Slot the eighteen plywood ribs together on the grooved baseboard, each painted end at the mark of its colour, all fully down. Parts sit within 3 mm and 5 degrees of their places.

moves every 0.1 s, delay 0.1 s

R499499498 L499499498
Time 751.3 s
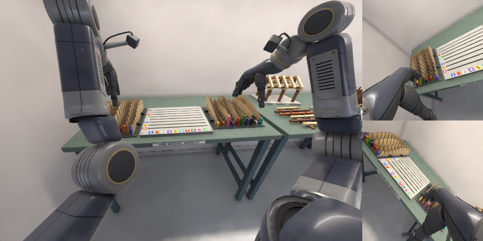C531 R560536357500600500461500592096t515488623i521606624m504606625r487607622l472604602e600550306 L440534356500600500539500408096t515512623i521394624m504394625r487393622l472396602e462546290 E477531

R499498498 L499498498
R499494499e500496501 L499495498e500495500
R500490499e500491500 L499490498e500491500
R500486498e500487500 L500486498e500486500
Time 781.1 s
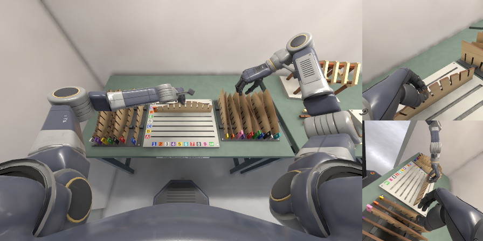C557 R576604363500600500400500500016t515532624i524562625m506563625r491540566l478539559e606574294 L501633373526596505491507401003t515463625i520445626m504446625r487448622l472449609e414569313 E500557

Lt500504500i499496500m500495500r500495500l500495500
Li500496500m500495500r500492500l500491500
Li501497500m500497500l500493500
Li502499500l500494500
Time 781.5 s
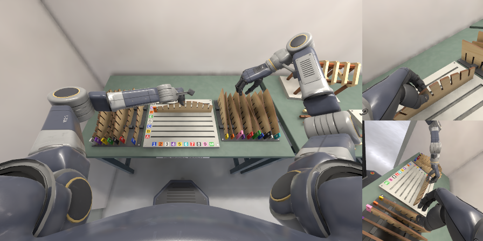C557 R576604363500600500400500500016t515532624i524562625m506563625r491540566l478539559e606574293 L501633373526596505492507401011t515467625i519441626m504440625r487442622l472443609e414569313 E500557

hold
L499497499i501499500m500499500l501498500
L499484499r501500499
L497471498500499500500t500501500i500498500m500499500r501499499l500498500
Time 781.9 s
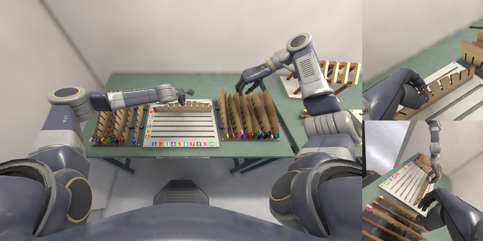C557 R576604363500600500400500500016t515532624i524562625m506563625r491540566l478539559e606574293 L501633373526596505492507401013t515467625i521439626m504439625r487438622l472437609e414569313 E500557

L485467497499494500500i500499500m500499500e489481498
L470471496499489500500r500499500l500499500e483481494
L459482496499485500500e478489489
L453494495499482500500e477497486
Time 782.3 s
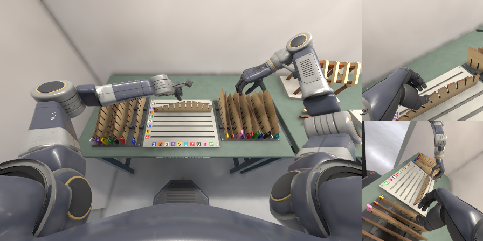C557 R576604363500600500400500500016t515532624i524562625m506563625r491540566l478539559e606574293 L495620372526596506500507400016t515468625i521438626m504438625r488437621l472435609e409562312 E500557

L451499495498481500500e478500485
L451500494498481500500e479501484
L452500494498481501500e481499485
L452500495499482501500e483499485
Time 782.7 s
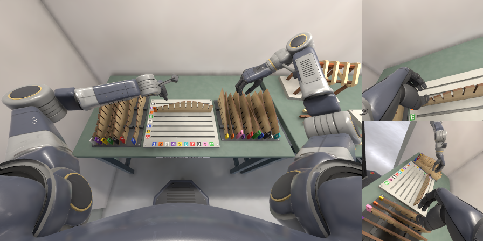C557 R576604363500600500400500500016t515532624i524562625m506563625r491540566l478539559e606574293 L474619371524597511528504404016t515468625i521438626m504438625r488437621l473435609e399561305 E500557

L452499495499482501500e483499484
L451499495498481500500e483499483
L451500495498481500500e485498484
L452500495499481501500e488499486
